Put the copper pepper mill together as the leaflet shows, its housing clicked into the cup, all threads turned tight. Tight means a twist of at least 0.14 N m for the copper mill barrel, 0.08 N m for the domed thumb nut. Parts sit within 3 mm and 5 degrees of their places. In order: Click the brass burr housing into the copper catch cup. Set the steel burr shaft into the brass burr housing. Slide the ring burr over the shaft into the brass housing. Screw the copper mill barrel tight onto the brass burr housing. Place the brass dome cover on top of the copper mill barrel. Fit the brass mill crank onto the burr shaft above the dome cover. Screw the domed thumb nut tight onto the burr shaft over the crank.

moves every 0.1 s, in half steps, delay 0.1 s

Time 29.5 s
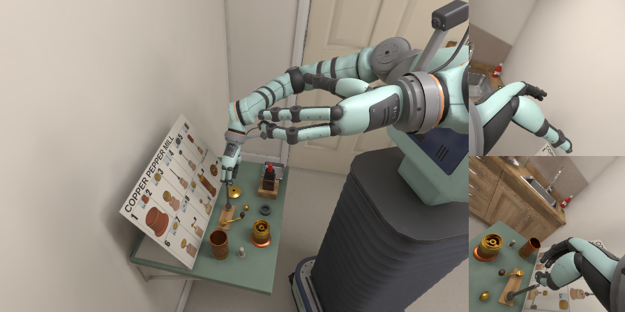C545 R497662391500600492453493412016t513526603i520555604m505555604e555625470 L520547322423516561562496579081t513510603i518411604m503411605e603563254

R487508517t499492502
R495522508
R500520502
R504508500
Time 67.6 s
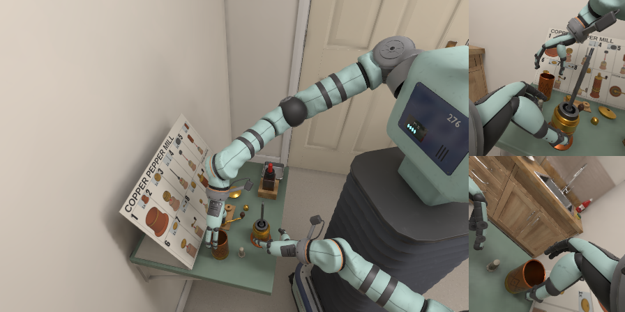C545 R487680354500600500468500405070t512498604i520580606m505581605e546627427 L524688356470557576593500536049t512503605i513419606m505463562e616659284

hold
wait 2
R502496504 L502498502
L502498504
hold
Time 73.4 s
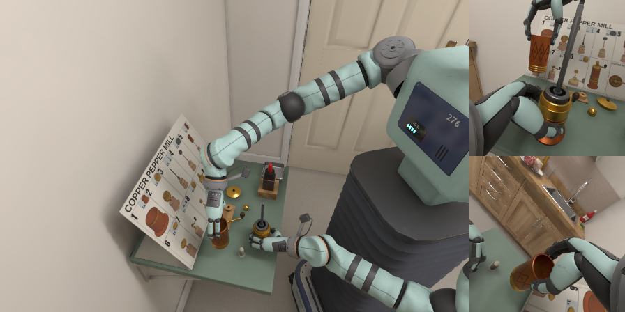C545 R488668355500600500484500401046t513511605i521569605m505570605e544624428 L520700365471558576593500536047t513489605i521430605m505430605e613663296

R508410501500464498500
R508412501500462498500
R510416501500462500500
R512418503500464500500
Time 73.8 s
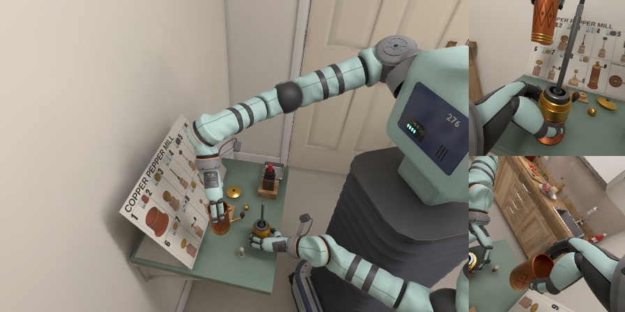C545 R489649356500600500512500401046t514511605i521569605m505570605e540613425 L520700365471558576593500536047t513489605i521430605m505430605e613663296

R516420505500464500500
R531428510500464500500
R547438516500464500500
R564456525500466498500
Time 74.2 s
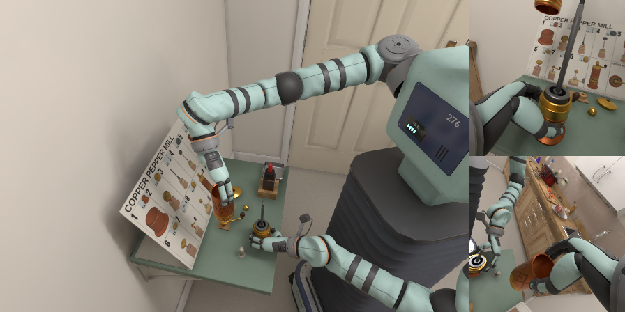C545 R494634357500600500538500408046t514511605i521569605m505570605e538604422 L520700365471558576593500536047t513489605i521430605m505430605e613663296

R577474530500466498500
R579488530500468498500
R574496526502474498500
R566498523502480498500
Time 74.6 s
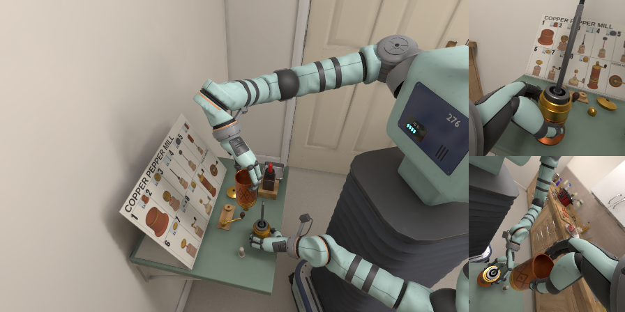C545 R509629363499600500559500420046t514511605i521569605m505570605e538607431 L520700365471558576593500536047t513489605i521430605m505430605e613663296

R556500518500486498500
R537510513500490498500
R523522508t502537488m500482496
R512542503
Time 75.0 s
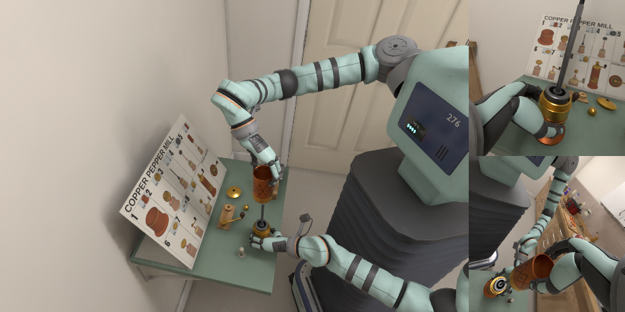C545 R519631366500600500567500426046t514511605i521569605m505570605e539610438 L520700365471558576593500536047t513489605i521430605m505430605e613662296

R506560502
R502576502
R502584500
R504582500
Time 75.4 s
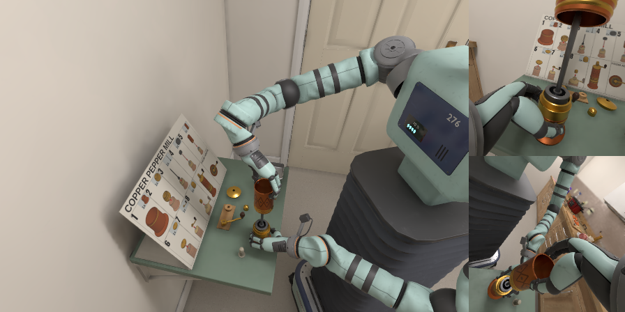C545 R520646366500600500567500426046t513511605i521569605m505570605e542619439 L520700365471558576593500536047t513489605i521430605m505430605e613662296

R504574500
R504560500
R504548500
R502536502
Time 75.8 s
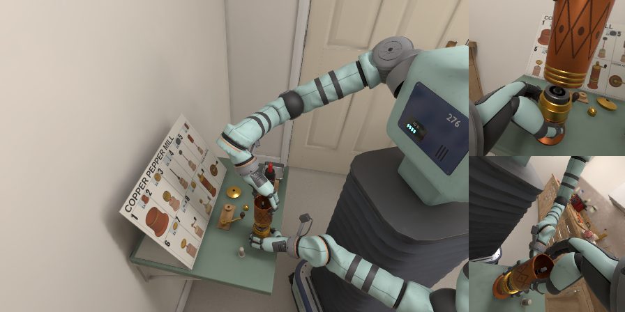C545 R520661366500600500567500426046t513511605i521569605m505570605e546629437 L520700365471558576593500536047t513489605i521430605m505430605e613662296

R502524502
R502510500
hold
hold
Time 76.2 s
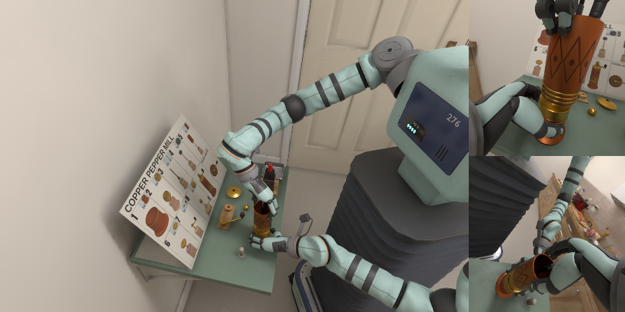C545 R520667366500600500567500426046t513511605i521569605m505570605e548632437 L520700365471558576593500536047t513489605i521430605m505430605e613662296

R504496500498498502500
R502498500498498504500 Li497521496m500519495
R502502502498500504500
R502502502
